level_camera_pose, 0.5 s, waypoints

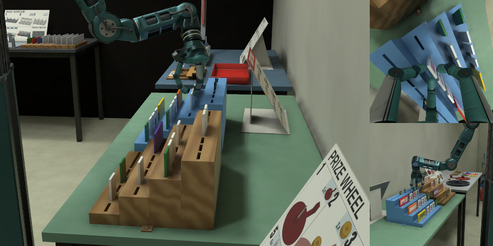R 22 347 1461, -4 100 1, -39 -2 92, 29, tips 0 -23 152, 19 11 152, -19 11 152. Base. Camera 519, 0 30 95, 100 1 0
R505587615496600501461498592029t500500500i500500500m500500500 B500500500

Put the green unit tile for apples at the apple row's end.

R492583593497600500458498591033t500498500i502501500m498501501
